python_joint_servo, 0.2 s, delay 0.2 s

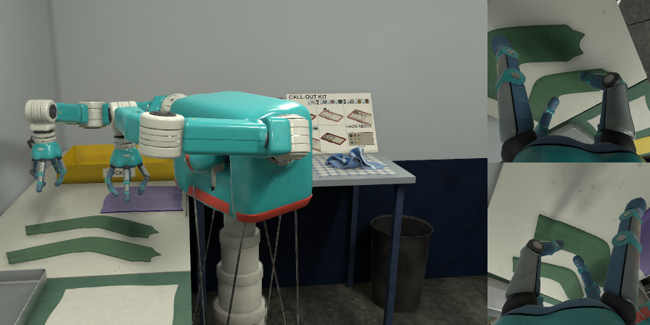R joints 63 67 -45 103 -92 102 81, 462 -327 128, -1 1 -100, -84 54 2, 25, tips 0 -19 123, 92 0 112, 0 19 123, -92 0 112. L joints 101 13 -72 96 -84 90 -102, 322 -77 140, 0 0 -100, -91 42 0, 50, tips 0 32 123, 92 0 112, 0 -32 123, -92 0 112. Torso joints 379. Base. Camera 828 1154 573, -57 -78 -26, -81 59 0
right.servo_j([1.097, 1.166, -0.788, 1.801, -1.598, 1.774, 1.407])
right.gripper.move(0.025)
right.move_thumb(0.000, -0.019, 0.123)
right.move_index(0.092, 0.000, 0.112)
right.move_middle(0.000, 0.019, 0.123)
right.move_ring(-0.092, 0.000, 0.112)
left.servo_j([1.758, 0.233, -1.256, 1.674, -1.464, 1.568, -1.782])
left.gripper.move(0.050)
left.move_thumb(0.000, 0.032, 0.123)
left.move_index(0.092, 0.000, 0.112)
left.move_middle(0.000, -0.032, 0.123)
left.move_ring(-0.092, 0.000, 0.112)
torso.move(0.379)
base.move(0.000, 0.000, 0.000)

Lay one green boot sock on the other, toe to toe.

right.servo_j([1.142, 0.989, -0.883, 1.539, -1.724, 1.701, 1.007])
right.move_index(0.096, 0.000, 0.108)
right.move_ring(-0.096, 0.000, 0.108)
left.servo_j([1.701, 0.121, -1.329, 1.687, -1.562, 1.506, -2.284])
left.move_thumb(0.000, 0.031, 0.123)
left.move_index(0.096, 0.000, 0.108)
left.move_ring(-0.096, 0.000, 0.108)
